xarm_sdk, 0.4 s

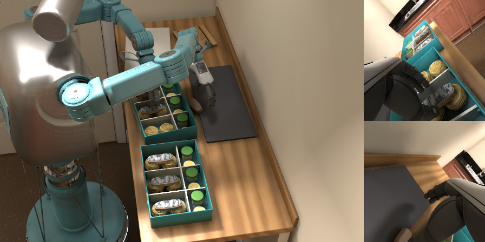R 550 -175 92, -4 -7 -100, 1 -100 7, 96, tips 15 -11 123, 21 104 125, 4 104 125. L 364 -99 83, -1 -8 -100, 10 99 -8, 39, tips 15 -20 124, 21 -74 125, 4 -74 126. Base. Camera -163 -1390 1386, 32 62 -71, 89 -45 0
right.set_servo_cartesian([550.3, -174.6, 91.7, 176.1, 2.1, 0.3])
right.set_gripper_position(850)
right.move_thumb(14.7, -10.9, 123.3)
right.move_index(21.1, 104.3, 124.5)
right.move_middle(3.9, 104.5, 125.4)
left.set_servo_cartesian([364.3, -99.3, 82.9, -175.1, 0.1, 174.1])
left.set_gripper_position(342)
left.move_thumb(15.0, -20.3, 124.4)
left.move_index(20.7, -73.9, 125.3)
left.move_middle(4.0, -74.1, 125.7)
base.move(0.0, 0.0, 0.0)

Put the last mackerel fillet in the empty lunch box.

right.set_servo_cartesian([535.0, -138.5, 64.8, 173.8, 3.2, -0.7])
right.move_thumb(14.7, -10.8, 123.4)
right.move_index(21.0, 103.6, 124.6)
right.move_middle(3.9, 105.2, 125.2)
left.set_servo_cartesian([387.8, -34.5, 119.9, -176.8, 0.2, 189.9])
left.set_gripper_position(350)
left.move_thumb(15.1, -19.3, 124.4)
left.move_index(20.6, -74.1, 125.3)
left.move_middle(4.1, -74.4, 125.6)
base.move(0.0, -0.1, 0.0)
